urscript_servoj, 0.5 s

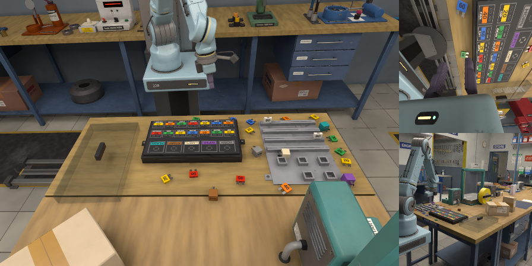R joints -23 23 5 120 -3 35 95, 446 212 1029, 7 13 -99, 99 12 8, 35. Torso joints 585. Base. Camera 1229 185 1485, -75 -3 -66, 1 100 -5
servoj([-0.3957, 0.3988, 0.0847, 2.1017, -0.0473, 0.6108, 1.6649])
rq_move(131)
set_torso([0.585])
set_base([0.000, 0.000, 0.0000])

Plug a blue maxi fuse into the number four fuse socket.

servoj([-0.5351, 0.5872, 0.0147, 2.0434, 0.1617, 0.4172, 2.0149])
